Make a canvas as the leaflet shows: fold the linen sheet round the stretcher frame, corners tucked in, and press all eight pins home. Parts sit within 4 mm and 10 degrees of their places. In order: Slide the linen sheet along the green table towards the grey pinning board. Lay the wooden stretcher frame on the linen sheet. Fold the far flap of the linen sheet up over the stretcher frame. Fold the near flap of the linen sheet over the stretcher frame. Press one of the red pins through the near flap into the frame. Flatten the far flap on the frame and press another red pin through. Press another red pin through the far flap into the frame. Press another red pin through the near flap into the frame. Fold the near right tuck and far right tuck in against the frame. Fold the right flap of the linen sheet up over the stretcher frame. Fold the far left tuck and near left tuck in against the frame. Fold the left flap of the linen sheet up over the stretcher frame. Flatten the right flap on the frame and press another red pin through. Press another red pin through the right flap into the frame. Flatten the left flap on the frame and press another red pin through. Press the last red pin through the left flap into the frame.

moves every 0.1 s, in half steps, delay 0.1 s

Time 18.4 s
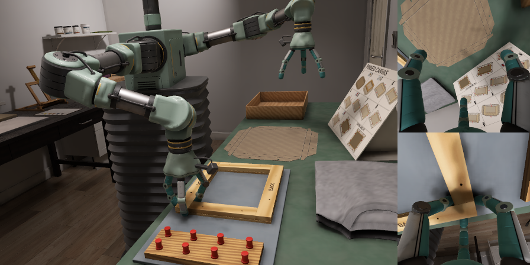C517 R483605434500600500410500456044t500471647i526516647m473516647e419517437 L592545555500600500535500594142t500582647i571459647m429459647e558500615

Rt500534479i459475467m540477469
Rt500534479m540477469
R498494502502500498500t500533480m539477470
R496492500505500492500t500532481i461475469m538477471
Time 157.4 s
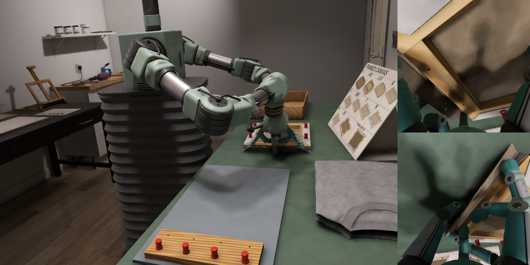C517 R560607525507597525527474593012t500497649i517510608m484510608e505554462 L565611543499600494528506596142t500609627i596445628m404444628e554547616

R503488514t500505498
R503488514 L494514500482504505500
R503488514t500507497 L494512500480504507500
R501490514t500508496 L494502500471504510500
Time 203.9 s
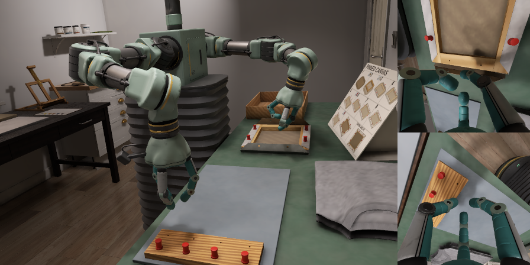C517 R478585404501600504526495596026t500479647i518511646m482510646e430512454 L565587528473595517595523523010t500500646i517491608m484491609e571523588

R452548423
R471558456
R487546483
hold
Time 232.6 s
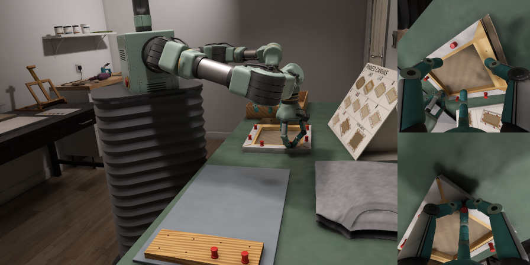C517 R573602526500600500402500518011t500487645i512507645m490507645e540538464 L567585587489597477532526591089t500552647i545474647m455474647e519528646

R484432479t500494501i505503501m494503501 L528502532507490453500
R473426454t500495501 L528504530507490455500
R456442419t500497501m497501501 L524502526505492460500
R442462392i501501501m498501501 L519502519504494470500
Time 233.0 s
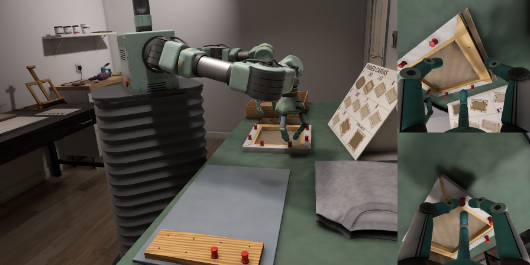C517 R572594524500600500402500518023t500481646i517510646m484510646e539534461 L573586592513597481531514594089t500552647i545474647m455474647e516530654

R433482370 L511500513503496480500
R428490363
R426492361
R426492361
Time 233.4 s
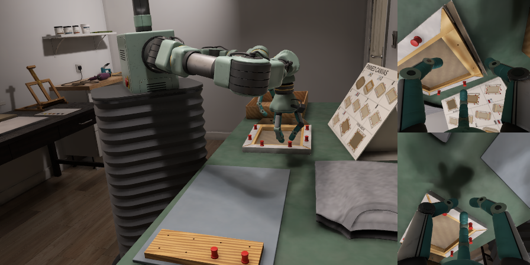C517 R563590506500600500402500518026t500479646i518511647m482510646e525527446 L576587595527595484530508595089t500552647i545474647m455474647e514532658

R426490363
R426492361
R424492361e368422451
R424492361e373426465
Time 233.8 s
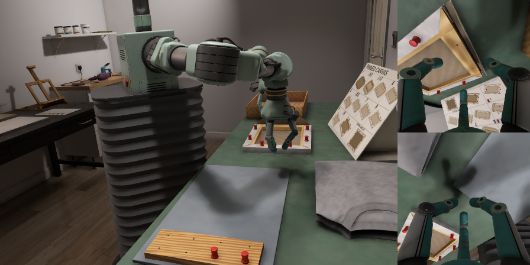C517 R551589482500600500402500517026t500479646i518511647m482510646e500512431 L576587595527595484530508595089t500552647i545474647m455474647e514532658

R424492361e372432473
R426492361
R426492361
R426492361
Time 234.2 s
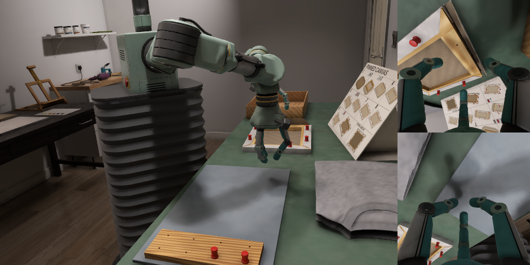C517 R541588463500600500402500517026t500479646i518511647m482510646e484504428 L576587595527595484530508595089t500552647i545474647m455474647e514532658

R426492361
R426492361e412468506
R426492361
R426492361
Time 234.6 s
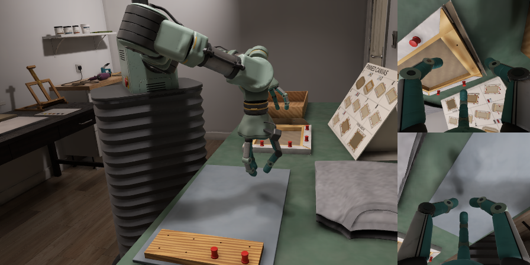C517 R530588441500600500402500517026t500479646i518511647m482510646e468496428 L576587595527595484530508595089t500552647i545474647m455474647e514532658

R426492361
R426492361
R426492361
R424492361e472508502
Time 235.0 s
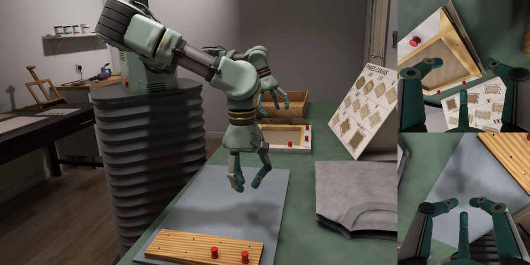C517 R519587420500600501402500518026t500479646i518511647m482510646e458493430 L576587595527595484530508595089t500552647i545474647m455474647e514532658

R426492361e480516499
R426494361e490528495
R431506371
R438522384
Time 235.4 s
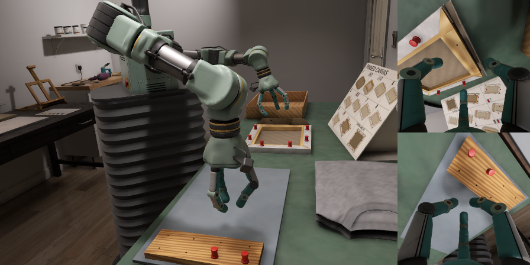C517 R508586398500600501402500518026t500479646i518511647m482510646e453495430 L576587595527595484530508595089t500552647i545474647m455474647e514532658

R454542419
R472554450
R486544479
R493526492
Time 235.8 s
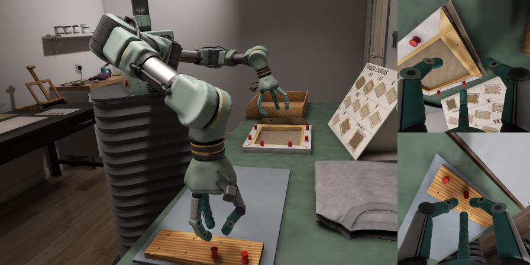C517 R500593382500600501402500518026t500479646i518511647m482510646e456503428 L576587595527595484530508595089t500552647i545474647m455474647e514532658

hold
hold
hold
hold
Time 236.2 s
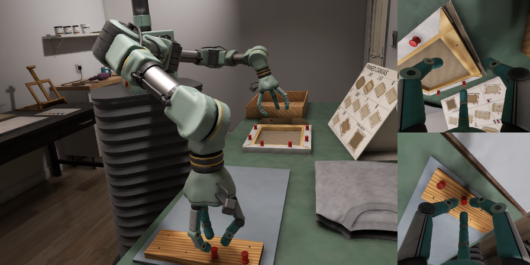C517 R500595382500600500402500518026t500479646i518511647m482510646e456504428 L576587595527595484530508595089t500552647i545474647m455474647e514532658

hold
R498510502
R496524502t500503500i496498500m503498500
R496532502t500511500i490494500m509495500
R496532502t500504499i494497498m505497498
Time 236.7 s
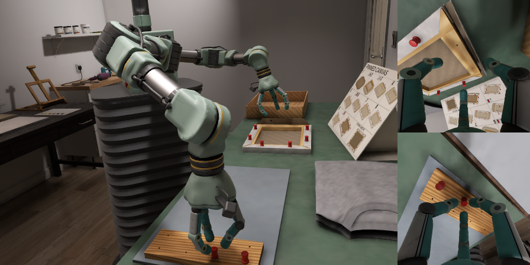C517 R500597382500600500402500517023t500481646i517510647m484510647e456505428 L576587595527595484530508595089t500552647i545474647m455474647e514532658

R496522502t500501500i498499500m502499500
Rt500501500i498499499m501499499
R498502502t500508498i491494496m509495496
Rt500514493i483490489m517490490
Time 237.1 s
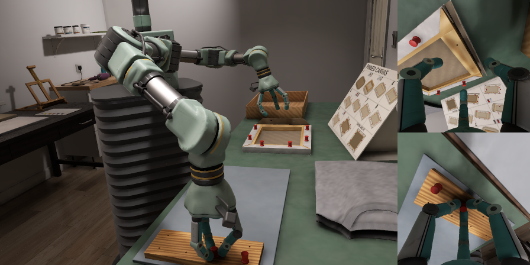C517 R499601382500600500402500517012t500486646i511507646m488507646e457507427 L576587595527595484530508595089t500552647i545474647m455474647e514532658

Rt500501500i499499500m501499500
Rt500506497i491495495m508495496
Rt500513493i484491490m515491490
Rt500516491i481489487m519489487
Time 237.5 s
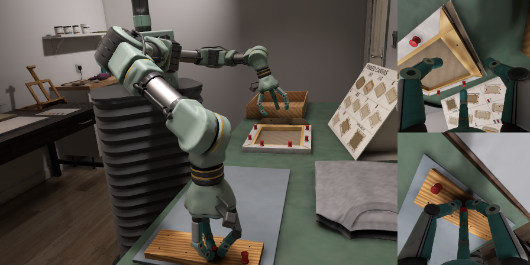C517 R500601382500600500402500517008t500487646i510506645m490506645e457507427 L576587595527595484530508595089t500552647i545474647m455474647e514532658

Rm518490488
Rt500514492
R498494502
R498478502
R498458504
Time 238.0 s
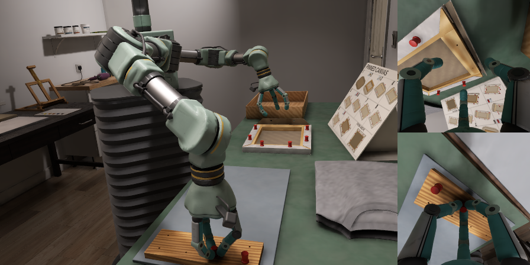C517 R500601382500600500402500517007t500488645i509505645m490506645e457507427 L576587595527595484530508595089t500552647i545474647m455474647e514532658

R504436522e484462507
R513424545e479446512
R526434580e475444514
R538450612e481446513
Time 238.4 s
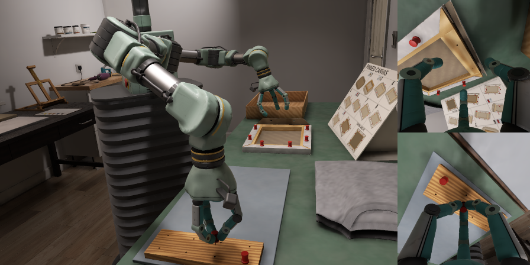C517 R501592385500600500402500518007t500488645i509505645m490506645e455502428 L576587595527595484530508595089t500552647i545474647m455474647e514532658

R545470631e489456511
R550478641e499464508
R552482645e508472505
R552484645e518480503
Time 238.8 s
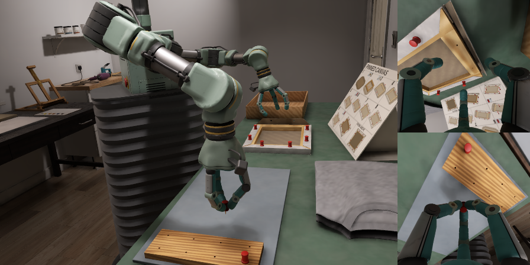C517 R508587405500600500402500517007t500488645i509505645m490506645e452494430 L576587595527595484530508595089t500552647i545474647m455474647e514532658

R552486647e526490498
R554488645 L496498500
R556490644 L498510500
R560492644 L498526500
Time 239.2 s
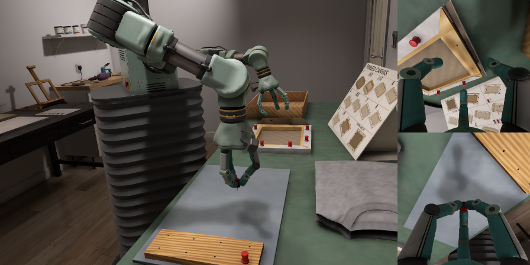C517 R517586427500600500402500517007t500488645i509505645m490506645e454491431 L576587595527595484530508595089t500552647i545474647m455474647e514532658

R560494642 L498544500
R562496642 L498556500
R564498642e601544489 L498560498
R564500642e612556492 L498560498
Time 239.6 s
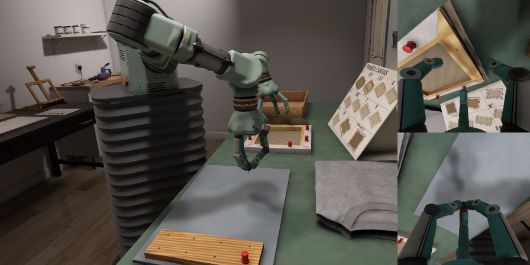C517 R528585451500600500402500517007t500488645i509505645m490506645e469494429 L576595595527595484530508595089t500552647i545474647m455474647e513537657

R564500642e622566497 L498550498
R562498642e629572505 L498540500
R562498642 L498526502502500500500t500495500i493504500m507504500
R562498642 L498514504504500498500t500497500i497502500m503502500
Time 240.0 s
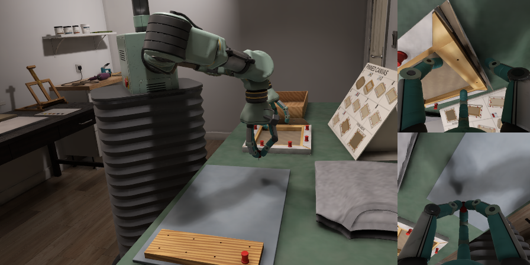C517 R537586470500600500402500517007t500488645i509505645m490506645e482501428 L576602594527595484530508595089t500552647i545474647m455474647e512541656

R564500642 L494506504t500500499i499500500m500501500
R564498640 L492500503504500498500t500494499i493504499m507504499
R564498640 L488498501506500498500t500488498i486509497m514508497
R564498642 L488496499510500497500t500487498i485509497m515509497
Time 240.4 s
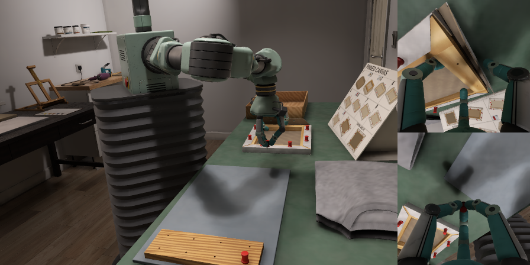C517 R547586491500600500402500517007t500488645i509505645m490506645e504515433 L576603595528595486530505595076t500547646i539476646m461478646e512542656

R562498642 L486494497516500495500t500487498i484510496m516509496
R564498642e634562611 L486494497518500493500t500493499i492508498m507504499
R562498642 L486496495520500493500t500502502i506500502m493496503
R564498642 L486496495520500495500t500503502i505500503m495497504
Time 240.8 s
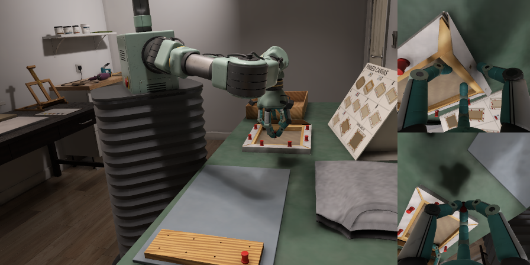C517 R557586513500600500402500518007t500488645i509505645m490506645e526528446 L574603594530595493530498595048t500536645i526482644m476486643e513540655

R562498642 L486496495520500495500t500500502i507499503m493496503
R562498642 L486496495518500495500t500499500i502500501m499499500e516476475
R562498642 L484498495518500495500t500494499i495504499m506503499e516474475
R564498642 L484498495518500495500t500489497i488508496m513508496e516470475
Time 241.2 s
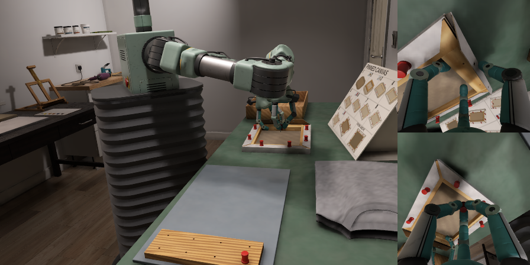C517 R569587537500600500402500518007t500488645i509505645m490506645e546534471 L573603594533594503530486594057t500539647i530482647m470483646e516536651

R562498640 L484500495516500495500t500484495i483511493m518511493e514470477
R562498640 L486500497516500495500t500488496m513508494e514472475
R562498640 L488498497514500495500t500492499i494505499m506503499e514474473
R564500642 L488498497514500495500t500499501i502502502m497498503e512476475
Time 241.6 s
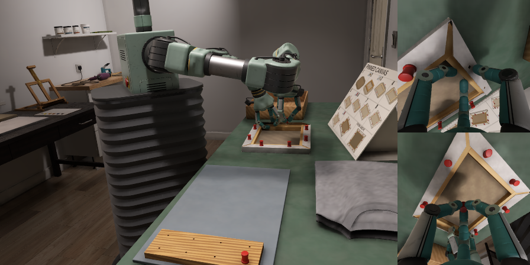C517 R577587556499600500402499518007t500488645i509505645m490506645e553535487 L571603593536593510529478593027t500527644i517488642m486492640e517532648

R564498642 L488500499512500495500t500499501i503501502e510478477
R562500640 L486502499512500497500t500498500i502502501m499499502e510480475
R557510630 L488502497512500497500t500497500e510478473
R550526615 L490504497512500497500i500502501e510482471
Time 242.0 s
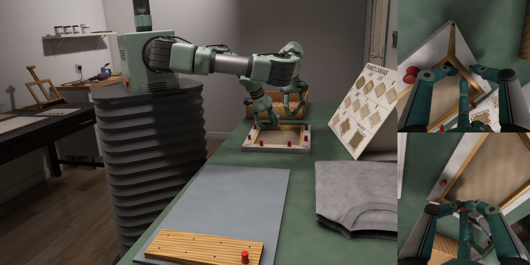C517 R589587580499600500402499518007t500488645i509505645m490506645e559533516 L569603593538591517529471591028t500527645i516489643m484490644e520527644

R536542582 L492504497502500500500t500496500i500502501m502501500e505496486
R519552547 L494506496490500503500m502501500e497508510
R507544520 L494508498476500508500t500495499i500502500m502501500
R500526506 L496508498469500510500m502501500
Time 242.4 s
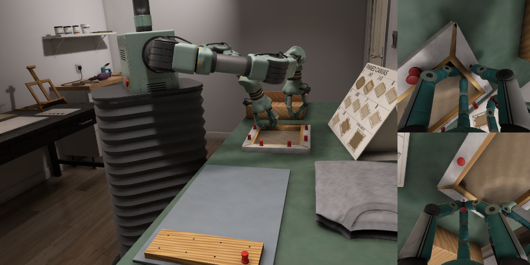C517 R594595590500600500402500517007t500488645i509505645m490506645e558536529 L569604593537591516529472592024t500526646i514491644m486492644e520526644

L496508498470500508500t500494499i499501500m503502500
Lt500493498i498501499m503502499
Lt500492498i497502499m504502498
Lt500490497i496503498m504502497
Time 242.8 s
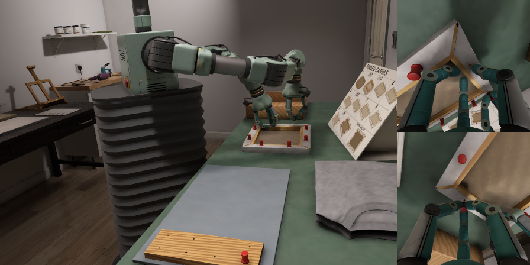C517 R594596591500600500402500517007t500488645i509505645m490506645e558537530 L569603593535593506529483594021t500526646i514492643m488493644e518528649

Lt500490497i496503498m504502498
Lt500489497i495503498m504502498
Lt500488497i495504498m503502499
Lt500487496i495504497m503502498
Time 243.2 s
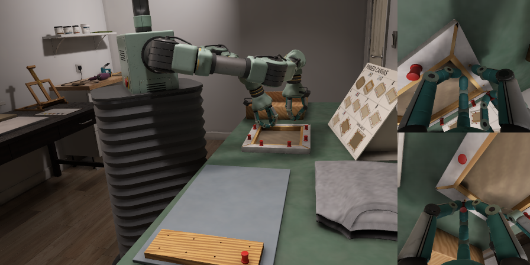C517 R594596591500600500402500517007t500488645i509505645m490506645e558537530 L569603593535593506529483594015t500525645i510492642m493496641e518529649

Lt500487495i495505496m503502498
Lt500499502i511496505m487493506
Li514495506
L494512496t500501503i515495506
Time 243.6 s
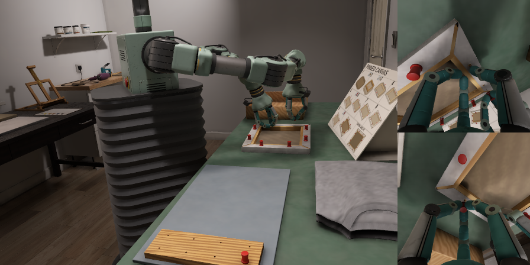C517 R594596591500600500402500518007t500488645i509505645m490506645e557537530 L569603593535593506529483594017t500522645i512492644m489494643e518529649

Li505498501m495497502
R500498498 Li500499500
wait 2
R496506500502500502500 Li500501500
R492514503
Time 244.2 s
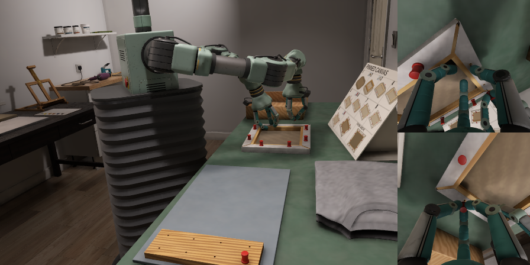C517 R594596590500600500402500518007t500488645i509505645m490506645e558537529 L569603592535593506529483594029t500522647i520488647m481489646e518528649

R492518505504500502500 Lt500499501
R494516502
R496512502
R498512500
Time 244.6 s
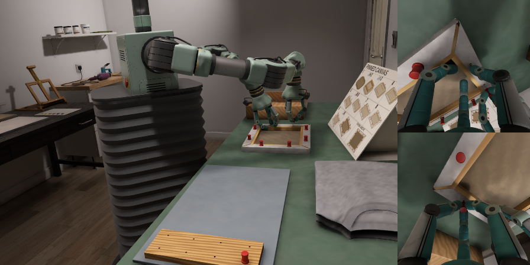C517 R593598591499600502402499517007t500488645i509505645m490506645e557539529 L569603592535593506529483594028t500522647i520489647m481489646e518528649

R498510500
R498510500
hold
R498508498
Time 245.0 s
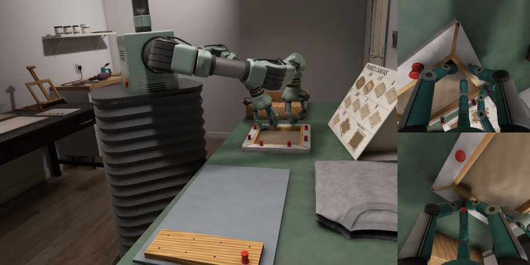C517 R593600591499600502402499517007t500488645i509505645m490506645e557540529 L569603592535593506529483594028t500522647i520489647m481489646e518528649

hold
hold
R498510498t500518489i477487483m523487483
R498516498t500519488i476486481m524486481
R498520498
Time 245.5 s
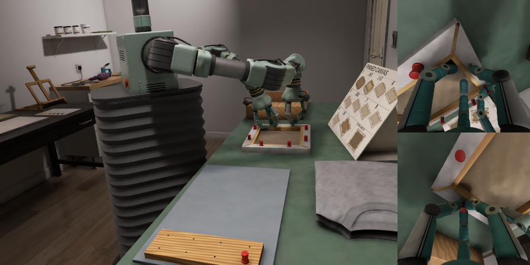C517 R593600591500600502402499517006t500488645i509505645m490506645e557540529 L569603592535593506529483594028t500522647i520489647m481489646e518528649

R498522500
R498524498
R498528498
hold
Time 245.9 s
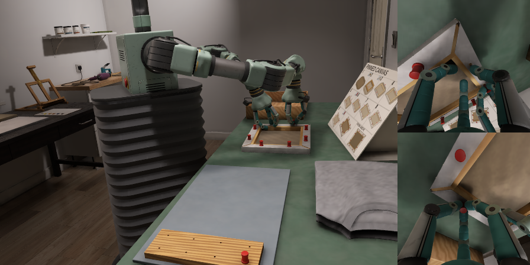C517 R593601591500600503402499518006t500489645i509505644m491505644e556541529 L569603592535593505530483594028t500522647i520489647m481489646e518529649

hold
hold
hold
R498508498t500510495i487492492m513492492 L496506498
R498500498t500499500i499500500m501500500 L496496498t500503500i503498500m496498500
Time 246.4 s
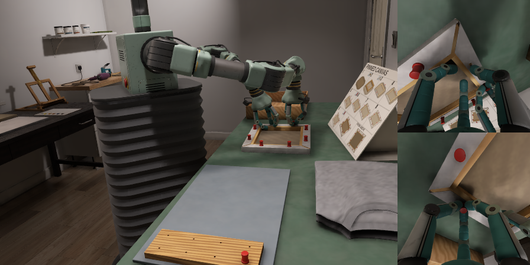C517 R593602591500600503402499518006t500489644i509505644m491506644e556542530 L569603592535593505530483594028t500522647i520489647m481489646e518529649

R498496498t500498500i501501500m499501500 L496476498t500513500i510494500m489493500
R498490498t500497500i502501500m498501500 L494452500t500524499i517490500m483490500
R496472498t500497500i503501500m497501500 L482422503t500529499i527484499m478487500
R494450494t500497500 L462406505t500518499i518489499
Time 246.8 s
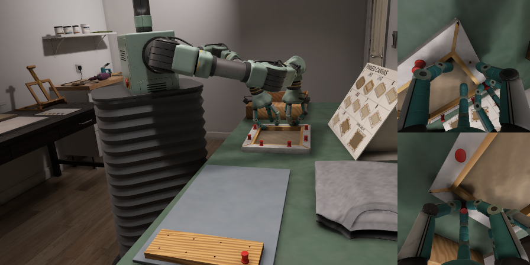C517 R593602591499600502402499518012t500486645i511507645m488508645e556541529 L569600592534594504530485594058t500540647i531482647m469482647e518527650

R488430479 L426410509t500507500
R479426455t500498500i503502500m498501500 L395428511i502499500
R468442420t500497501i504502501m497502501 L372458507
R456464389t500496502m496502502 L366486499
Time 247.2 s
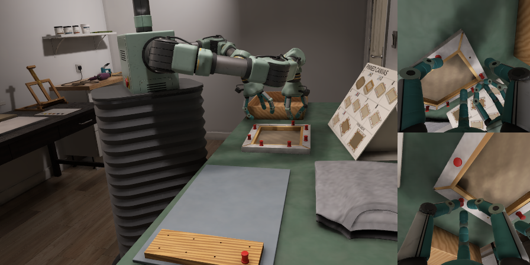C517 R592593587500600502402499517017t500483645i514508645m486508645e558537525 L558587593534594504530485594087t500552647i545474646m456475647e516518655

R449484367i503502502 L383514488
R444492358t500498501i502501501m498501501 L409526482
R444494356 L443524484
R444494356498500502500
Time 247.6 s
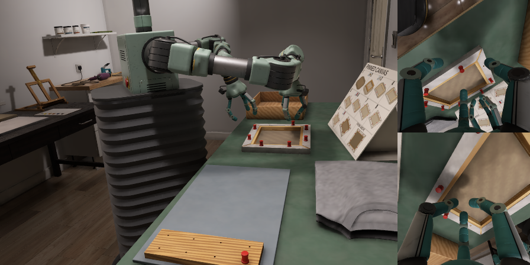C517 R584590568500600502402500518025t500480646i517510646m483510647e558536505 L541588592534594504530485594087t500552647i545474646m456475647e515517658

R444496356i501500500
R444494356 L494500500
R444494358498500500500
R442494358
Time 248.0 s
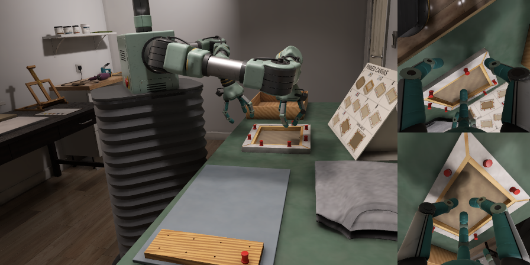C517 R575589543499600502402499518026t500479646i518510647m482510647e549535477 L539589591534594504530485594087t500552647i545474646m456475647e516519657

R444494358
R442496356
R444494358
R444494358
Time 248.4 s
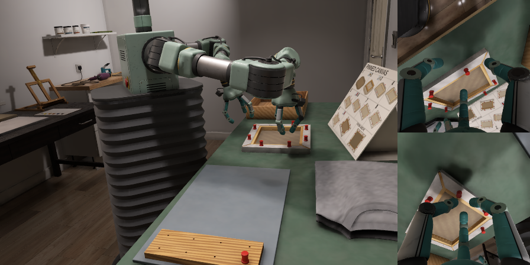C517 R568589523500600501402500517026t500479646i518510647m482510647e540532461 L539589591534594504530485594087t500552647i545474646m456475647e516519657

R444494358
R444492358
R444494358
R444494358
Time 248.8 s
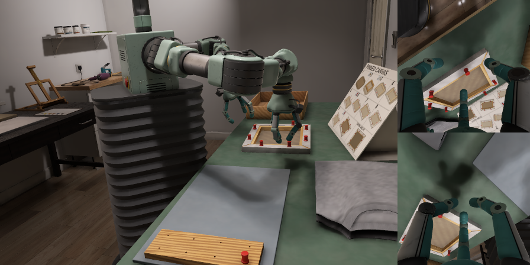C517 R559588499500600501402499517026t500479646i518510647m482510647e518524441 L539589591534594504530485594087t500552647i545474646m456475647e516519657

R444494358
R444492356
R444492356
R444492356498500500500
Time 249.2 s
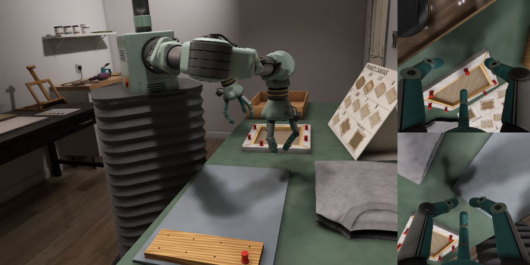C517 R551588476499600501402499517026t500479646i518510647m482510647e499512431 L539589591534594504530485594087t500552647i545474646m456475647e516519657

R444492358
R444494358
R444494358e407452491
R444494356
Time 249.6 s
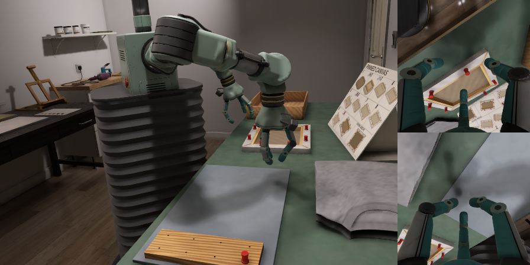C517 R543587454499600501402499517026t500479646i518510647m482510647e483501428 L539589591534594504530485594087t500552647i545474646m456475647e516519657

R444494356
R442494356
R444494358
R444492358
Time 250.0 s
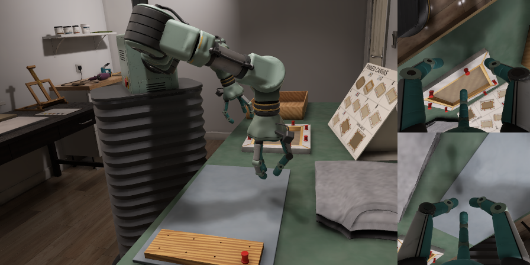C517 R534587432499600501402499517026t500479646i518510647m482510647e471496428 L539589591534594504530485594087t500552647i545474646m456475647e516519657

R444492358498500498500e462496501
R444492356e470504500
R444494356e480514497
R442494356
